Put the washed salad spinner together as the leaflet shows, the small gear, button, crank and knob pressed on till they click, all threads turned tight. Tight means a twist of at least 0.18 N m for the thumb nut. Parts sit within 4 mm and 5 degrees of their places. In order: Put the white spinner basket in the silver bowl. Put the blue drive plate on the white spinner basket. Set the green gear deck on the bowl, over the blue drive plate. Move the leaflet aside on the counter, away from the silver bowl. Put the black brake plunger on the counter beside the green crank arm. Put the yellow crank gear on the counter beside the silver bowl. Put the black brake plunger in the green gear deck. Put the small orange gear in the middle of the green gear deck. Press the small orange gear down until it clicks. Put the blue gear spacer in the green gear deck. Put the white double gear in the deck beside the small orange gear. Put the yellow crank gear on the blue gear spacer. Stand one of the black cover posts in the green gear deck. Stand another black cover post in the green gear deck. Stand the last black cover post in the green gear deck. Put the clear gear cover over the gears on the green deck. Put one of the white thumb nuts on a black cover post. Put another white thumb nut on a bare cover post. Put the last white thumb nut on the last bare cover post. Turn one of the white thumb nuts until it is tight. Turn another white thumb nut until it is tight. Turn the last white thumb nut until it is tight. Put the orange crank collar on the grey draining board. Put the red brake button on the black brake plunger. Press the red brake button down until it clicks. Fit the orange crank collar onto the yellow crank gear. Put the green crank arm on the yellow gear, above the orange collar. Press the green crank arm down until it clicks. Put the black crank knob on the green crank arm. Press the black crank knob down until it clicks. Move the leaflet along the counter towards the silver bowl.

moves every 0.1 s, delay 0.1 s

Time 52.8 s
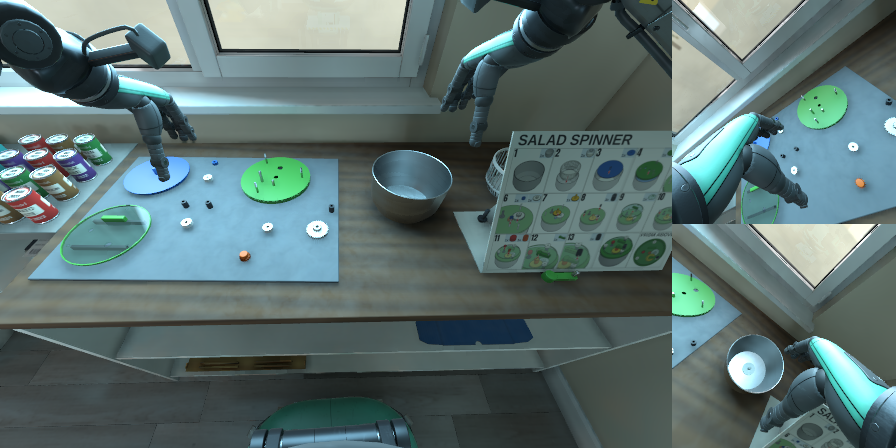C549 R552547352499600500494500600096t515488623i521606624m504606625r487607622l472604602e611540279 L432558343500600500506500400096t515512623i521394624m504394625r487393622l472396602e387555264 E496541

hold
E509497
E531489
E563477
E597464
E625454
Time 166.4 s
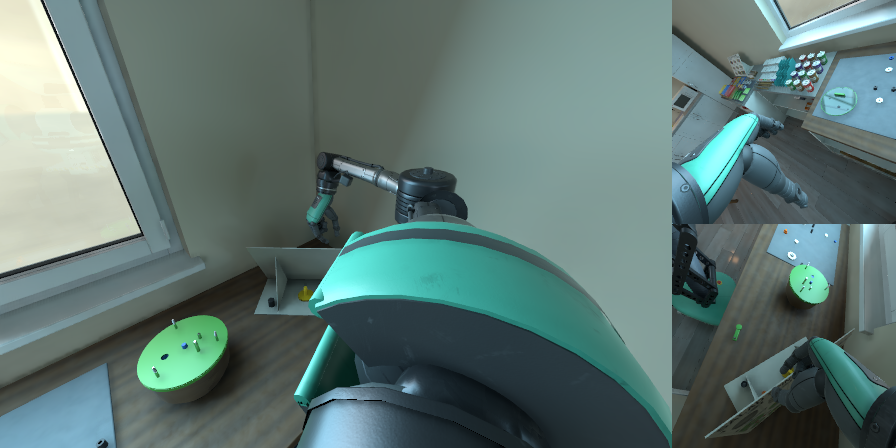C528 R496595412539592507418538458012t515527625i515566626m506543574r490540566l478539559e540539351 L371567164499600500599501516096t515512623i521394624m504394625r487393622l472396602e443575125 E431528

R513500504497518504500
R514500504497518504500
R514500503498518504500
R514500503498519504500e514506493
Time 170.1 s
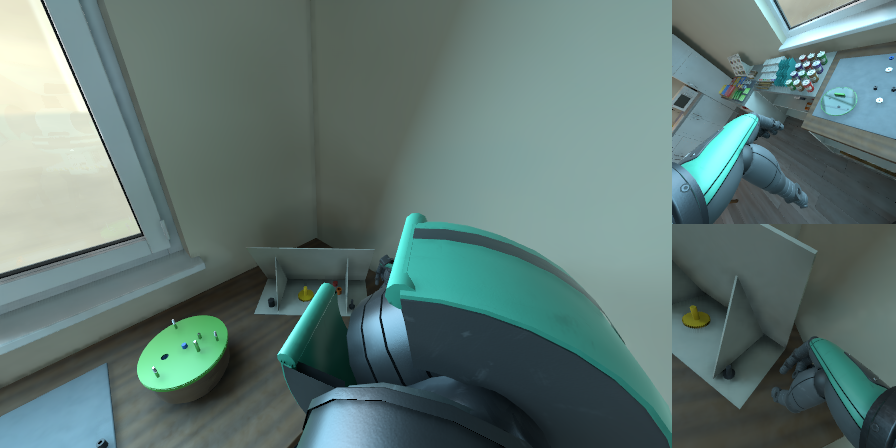C528 R540649419471596498481497598012t515527625i515566626m506543574r490540566l478539559e570572320 L371567164499600500599501516096t515512623i521394624m504394625r487393622l472396602e443575125 E431528

R491506500499500502500
R485510499499500505500
R481513498499500507500
R479516497499500506500
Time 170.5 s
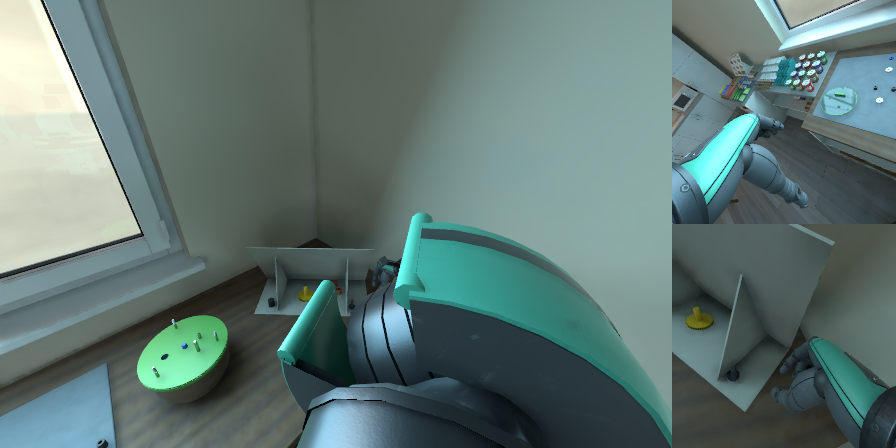C528 R537651419468595497481497598012t515527625i515566626m506543574r490540566l478539559e568574321 L371567164499600500599501516096t515512623i521394624m504394625r487393622l472396602e443575125 E431528

R478515496499500504500
R481513496
R485509497
R491506498
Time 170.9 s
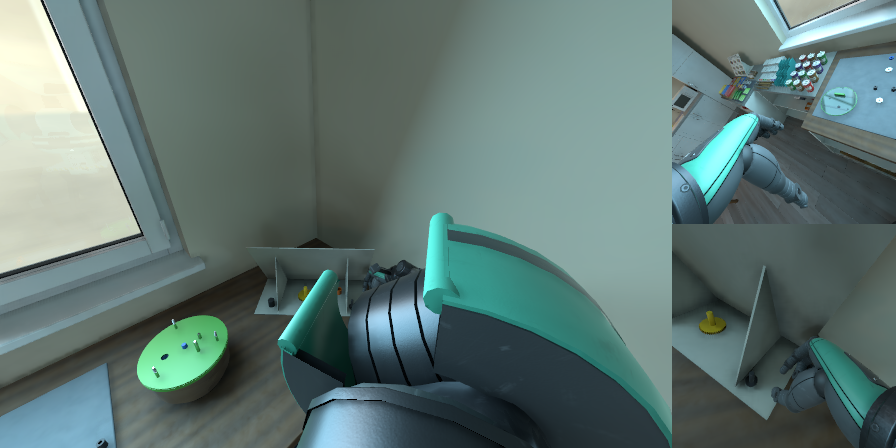C528 R528658418463593496481497598012t515527625i515566626m506543574r490540566l478539559e564579321 L371567164499600500599501516096t515512623i521394624m504394625r487393622l472396602e443575125 E431528

R496502499
hold
hold
hold
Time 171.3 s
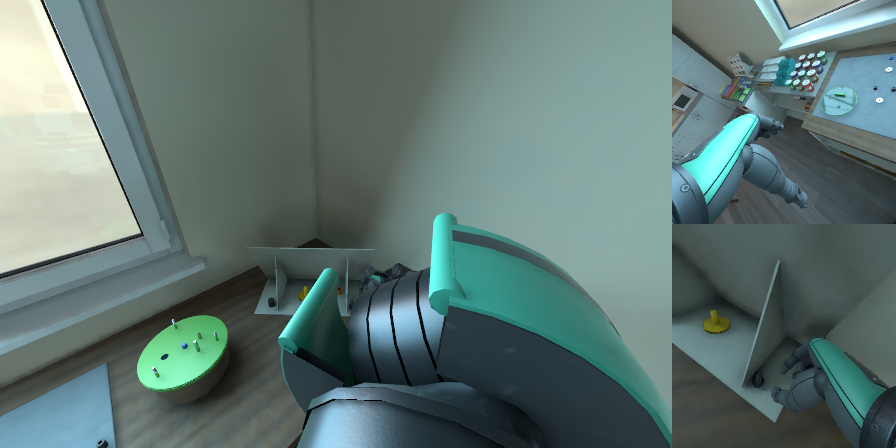C528 R526659417463593496481497598012t515527625i515566626m506543574r490540566l478539559e563580321 L371567164499600500599501516096t515512623i521394624m504394625r487393622l472396602e443575125 E431528

R498502498500505495500
R495504496501509491500e512481505
R492504494501510491500e509485504
R491504494501510491500
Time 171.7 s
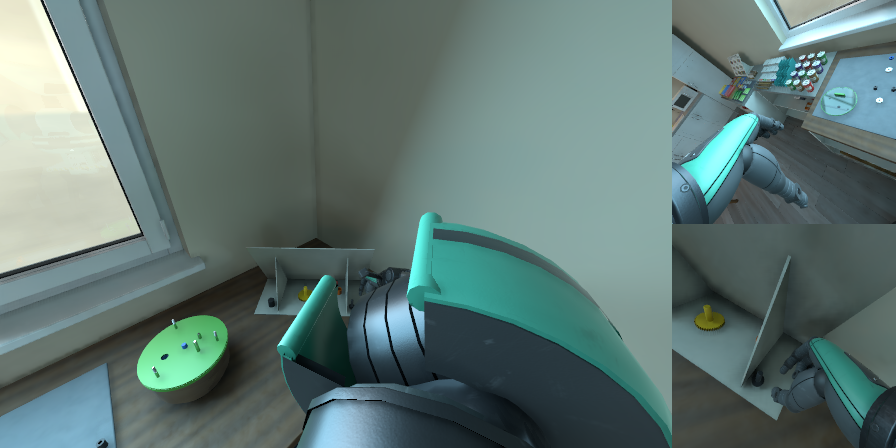C528 R525660416470595499489497599012t515527625i515566626m506543574r490540566l478539559e566576322 L371567164499600500599501516096t515512623i521394624m504394625r487393622l472396602e443575125 E431528

R490504496501509492500
R489506499501508493500
R488507501501505495500
R487508501
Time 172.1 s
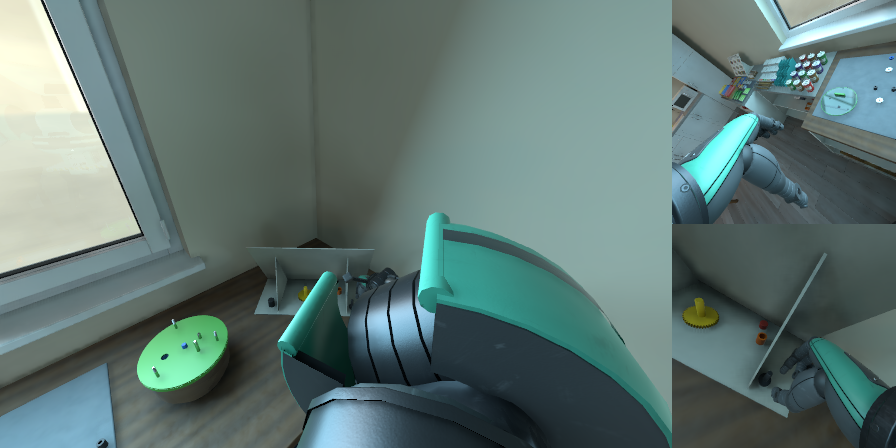C528 R521663415480598503500497600012t515527625i515566626m506543574r490540566l478539559e565579320 L371567164499600500599501516096t515512623i521394624m504394625r487393622l472396602e443575125 E431528

R489507500
R493506500e492510497
R497503499
hold
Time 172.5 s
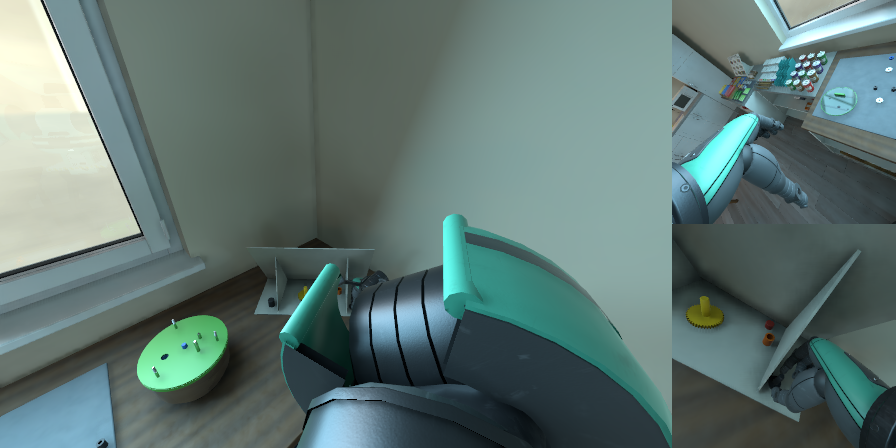C528 R517665415481598503501497600012t515527625i515566626m506543574r490540566l478539559e561584319 L371567164499600500599501516096t515512623i521394624m504394625r487393622l472396602e443575125 E431528

hold
R500500500
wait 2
R499500499t500503500i500498500
Rt500507500i500494500
hold
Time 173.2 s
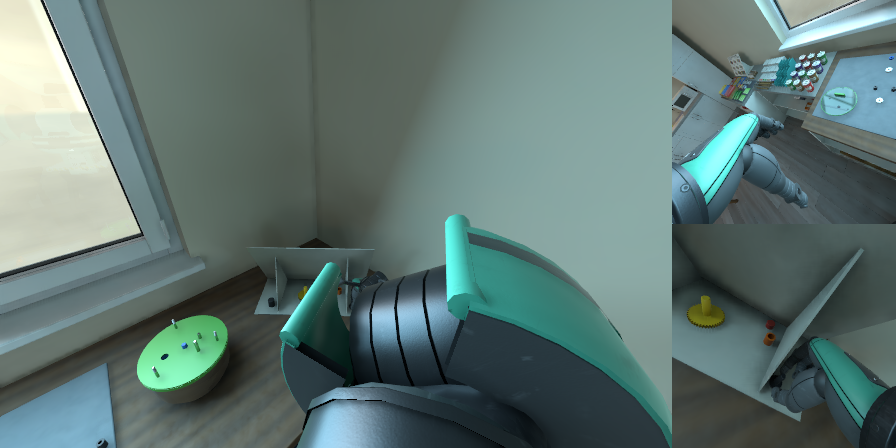C528 R517665415481598504501497600012t515528625i515565626m506543574r490540566l478539559e560585319 L371567164499600500599501516096t515512623i521394624m504394625r487393622l472396602e443575125 E431528

Rt500506500i501494500
Rt500505500i501494500
Rt500505500i501494500
Rt500505500
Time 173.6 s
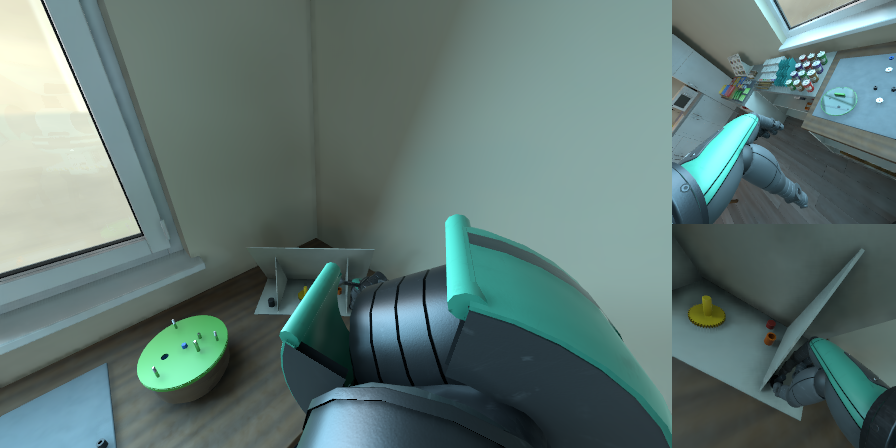C528 R517665415481598504501497600001t515535625i516559626m506543574r490540566l478539559e560585319 L371567164499600500599501516096t515512623i521394624m504394625r487393622l472396602e443575125 E431528

Rt501506498i501494498
Rt501512495i502488495m500500497r500500497l501501498
R500500500t502517493i503482492
Rm500500497r500500497l501501497
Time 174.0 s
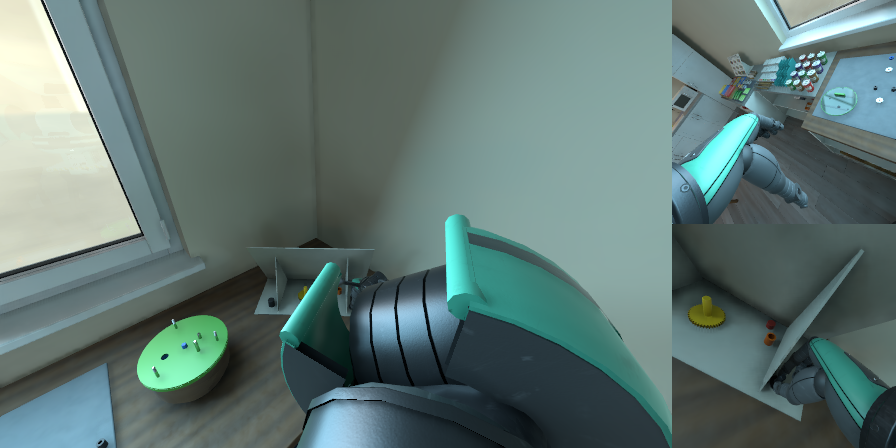C528 R517665415481598504501497600000t515537625i516557626m506543574r490540566l479539559e560585319 L371567164499600500599501516096t515512623i521394624m504394625r487393622l472396602e443575125 E431528

R500498500t502518494i503482493m500500497r500500497l501500497
R501497500i503483493m500500497r500500497
R504495500m500500497r500500497l500500498
R506493500m500500497r500500497l500500498
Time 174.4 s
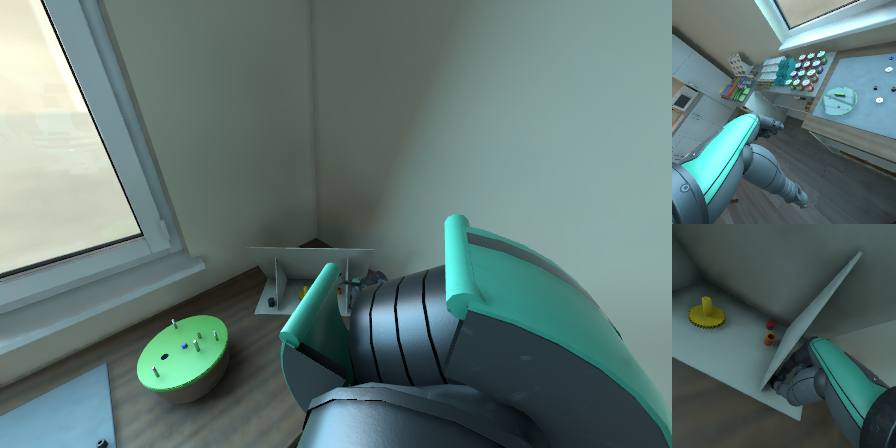C528 R517665415481598504501497600000t515537624i516556626m506544570r490540561l479540555e560585319 L371567164499600500599501516096t515512623i521394624m504394625r487393622l472396602e443575125 E431528

R509492500
R512491500m500500497r500501497l500501498
R515489500
R518488500m500500497l500501498
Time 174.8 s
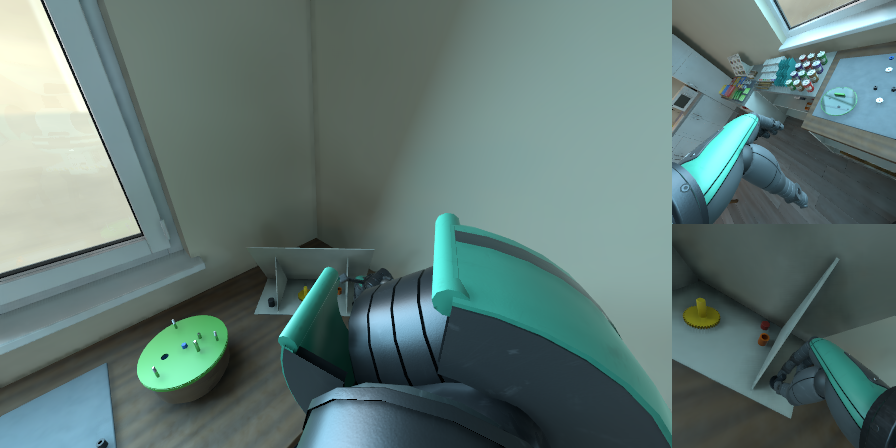C528 R520662415481598504501496600000t515537624i516556626m506544567r490540559l479540553e563582318 L371567164499600500599501516096t515512623i521394624m504394625r487393622l472396602e443575125 E431528

R520486500
R523484500t503517493m500501498r500501499l500501499
R524483500499501500500
R524483500
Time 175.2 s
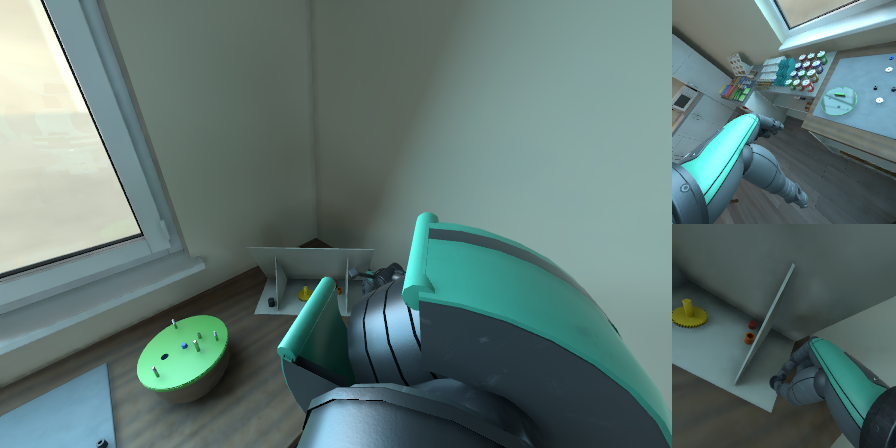C528 R528656415481598504501496600000t515537624i516556626m506544564r490541557l478541551e569577317 L371567164499600500599501516096t515512623i521394624m504394625r487393622l472396602e443575125 E431528

R522484500500500500500t503517494r499501499
R520485500e512479500
R518488500e510480502
R515490500e508484501
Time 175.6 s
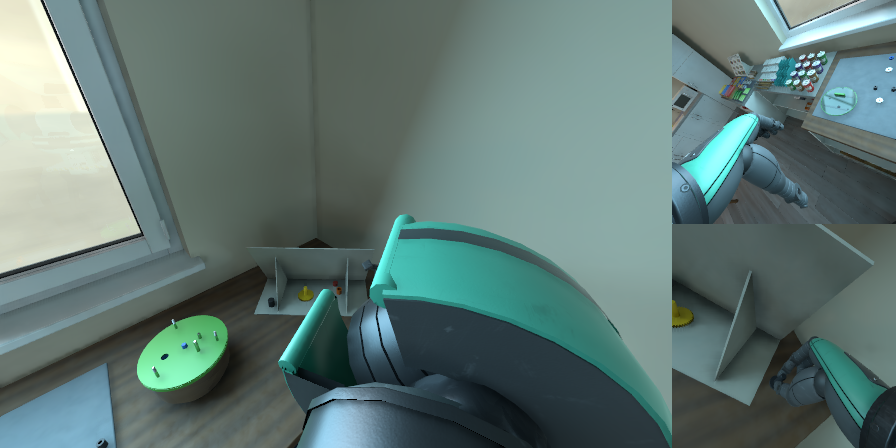C528 R537650415481598503501497600000t515537624i516556626m506545563r490542556l478542551e574570316 L371567164499600500599501516096t515512623i521394624m504394625r487393622l472396602e443575125 E431528

R510494500
R504496500
R501499500
hold
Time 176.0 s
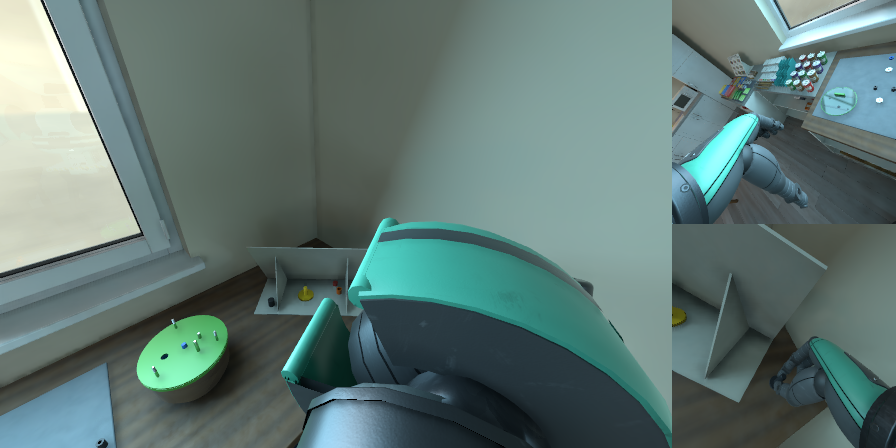C528 R542647415481598503501497600000t515537624i516556626m506545563r490542556l478542551e577565316 L371567164499600500599501516096t515512623i521394624m504394625r487393622l472396602e443575125 E431528

hold
Re501489506
R501499500e501474515
Re499465521
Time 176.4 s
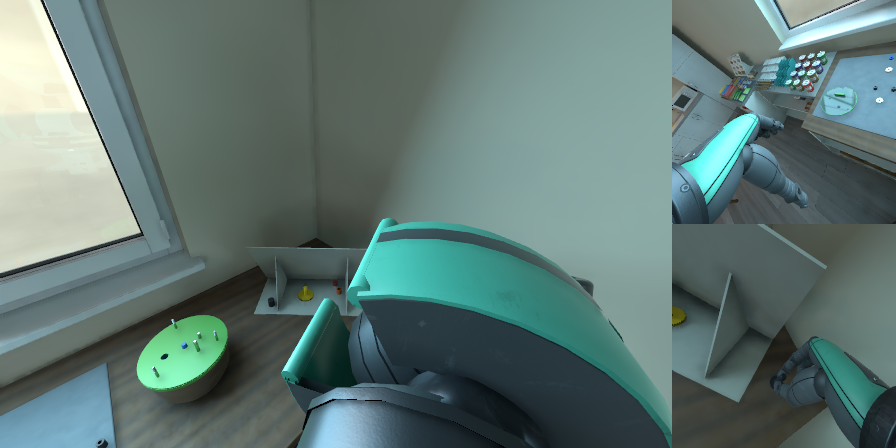C528 R542647415481598503501497600000t515537624i516556626m506545563r490542556l478542551e577563317 L371567164499600500599501516096t515512623i521394624m504394625r487393622l472396602e443575125 E431528

R501499501500501500500e495466523
R501499501e493470520
Re492475517
Re492480514
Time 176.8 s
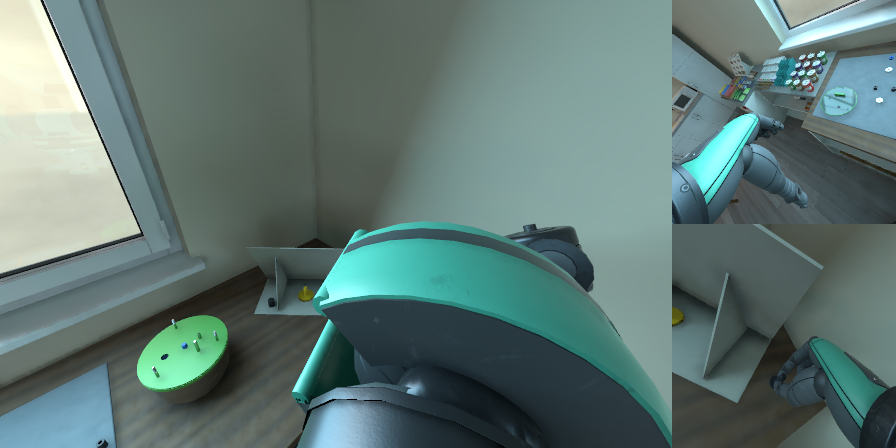C528 R542647415481598503502497600000t515537624i516556626m506545563r490542556l478542551e575550325 L371567164499600500599501516096t515512623i521394624m504394625r487393622l472396602e443575125 E431528

R500499500e492485513
Re492485511
R500499501e493487508
Re494491508
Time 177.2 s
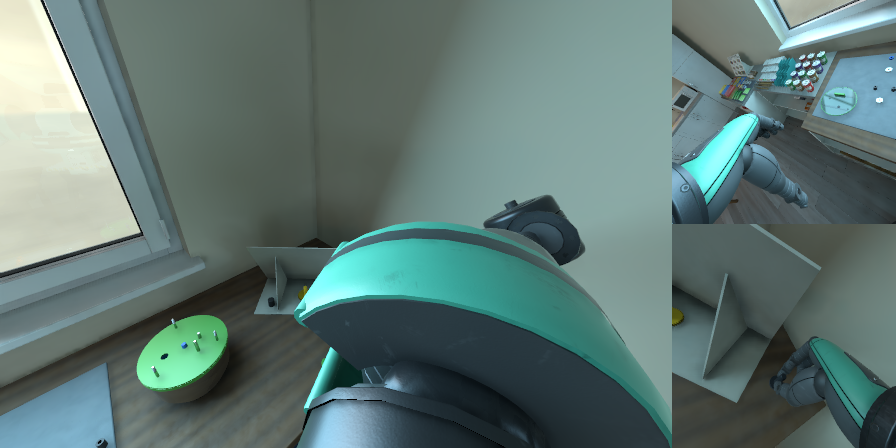C528 R542647415481598503502497600000t515537624i516556626m506545563r490542556l478542551e572543330 L371567164499600500599501516096t515512623i521394624m504394625r487393622l472396602e443575125 E431528

Re495494506
R500499500501500500500e495493506 Le501500499
Re495493505
hold
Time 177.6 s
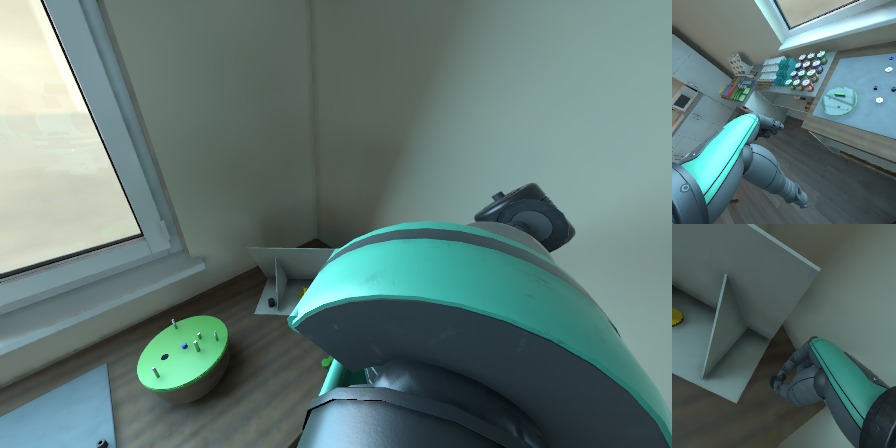C528 R542647415481598503502497600000t515537624i516556626m506545563r490542556l478542551e570540333 L371567164499600500599501516096t515512623i521394624m504394625r487393622l472396602e443575125 E431528

R500499501e495494504
Re494495506
hold
R499500500e496496503
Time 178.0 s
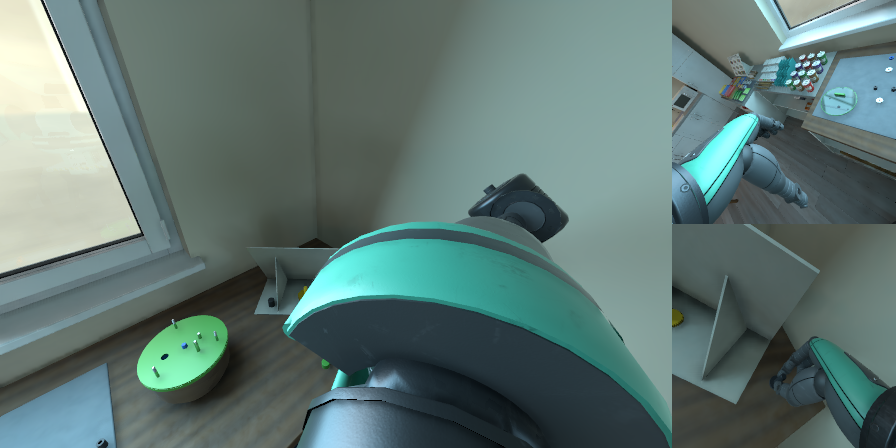C528 R542647415481598503501497600000t515537624i516556626m506545563r490542556l478542551e568538335 L371567164499600500599501516096t515512623i521394624m504394625r487393622l472396602e443575125 E431528

R494501497e495495504
R488503493
R482504489
R478505487
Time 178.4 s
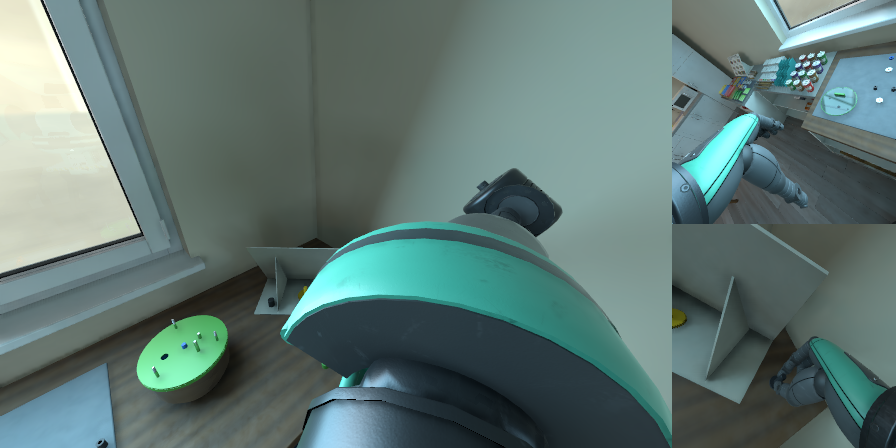C528 R539647413481598503502497600000t515537624i516556626m506545563r490542556l478542551e566536336 L371567164499600500599501516096t515512623i521394624m504394625r487393622l472396602e443575125 E431528

R476505486
R476506485
R476506485
R476506486
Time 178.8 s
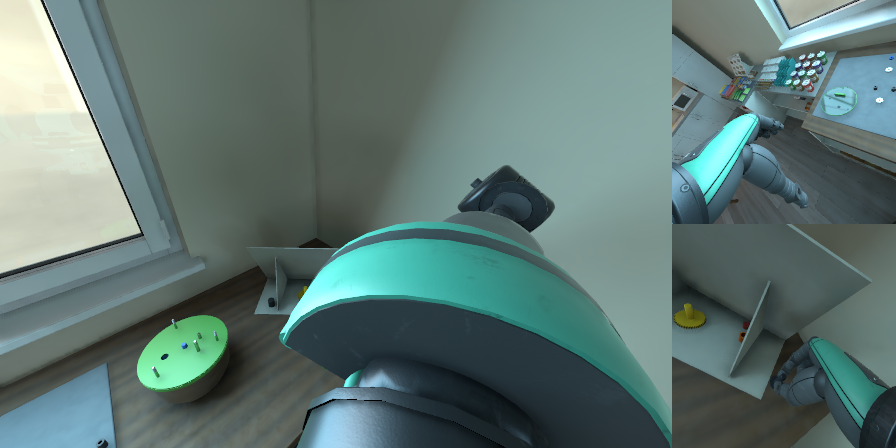C528 R530650408481598503502497600000t515537624i516556626m506545563r490542556l478542551e564535338 L371567164499600500599501516096t515512623i521394624m504394625r487393622l472396602e443575125 E431528

R476506486e491500507
R475506486e489500508
R476506486
R476507486
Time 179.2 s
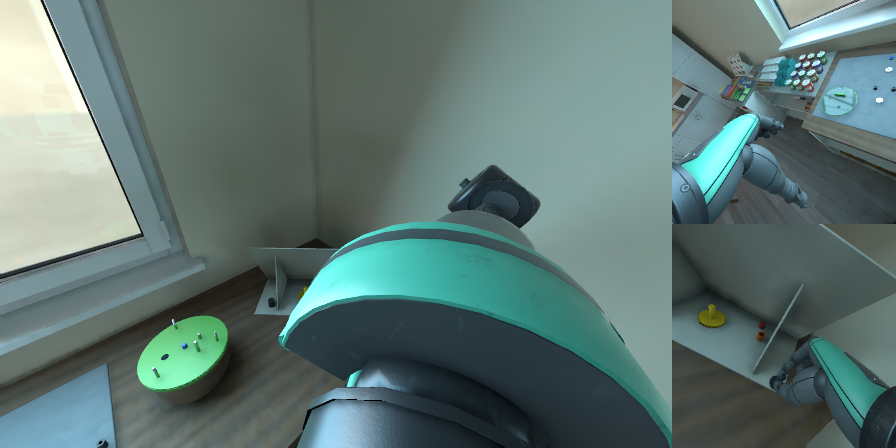C528 R520653402481598503502497600000t515537624i516556626m506545563r490542556l478542551e561536341 L371567164499600500599501516096t515512623i521394624m504394625r487393622l472396602e443575125 E431528

R476506486
R476506485
R476506485
R475506486
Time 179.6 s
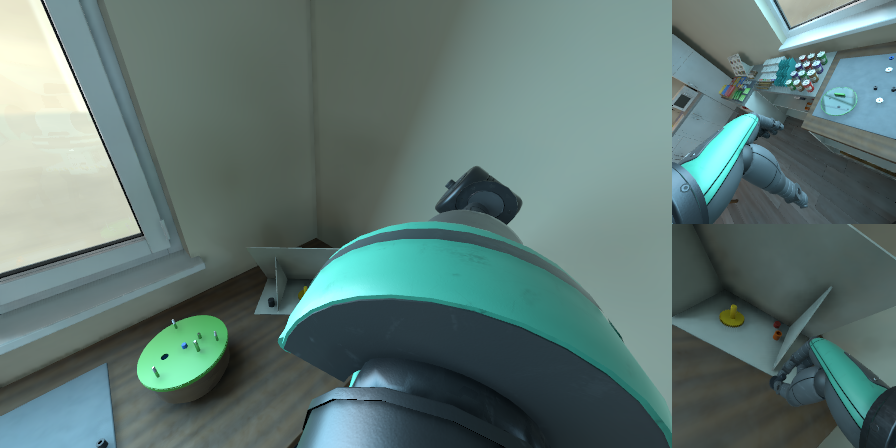C528 R510655396481598503502497600000t515537624i516556626m506545563r490542556l478542551e557537343 L371567164499600500599501516096t515512623i521394624m504394625r487393622l472396602e443575125 E431528

R475506486
R476506487
R481511489
R486517492
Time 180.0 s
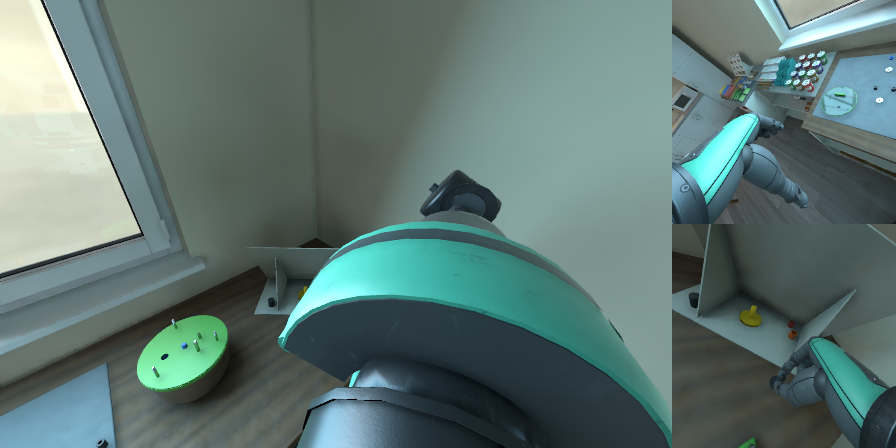C528 R500658390481598503502497600000t515537624i516556626m506545563r490542556l478542551e551540347 L371567164499600500599501516096t515512623i521394624m504394625r487393622l472396602e443575125 E431528

R493519496
R498517499
R501512500
R500506500
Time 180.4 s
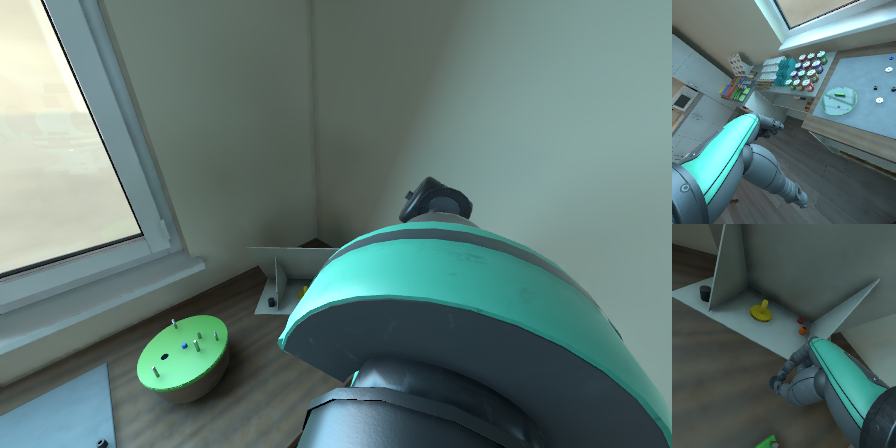C528 R496665387481598503502497600000t515537624i516556626m506545563r490542556l478542551e543544350 L371567164499600500599501516096t515512623i521394624m504394625r487393622l472396602e443575125 E431528

hold
hold
hold
R500501500
R500502500
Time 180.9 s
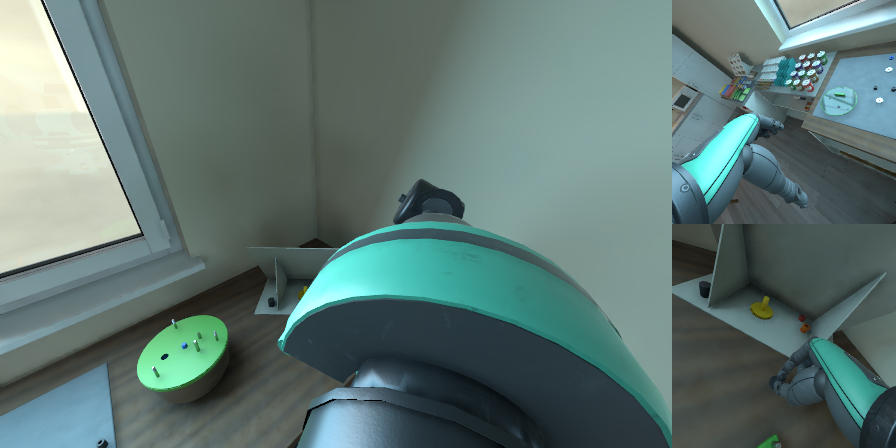C528 R496667387481598503502497600000t515537624i516556626m506545563r490542556l478542551e541545351 L371567164499600500599501516096t515512623i521394624m504394625r487393622l472396602e443575125 E431528

R500502500
hold
hold
hold
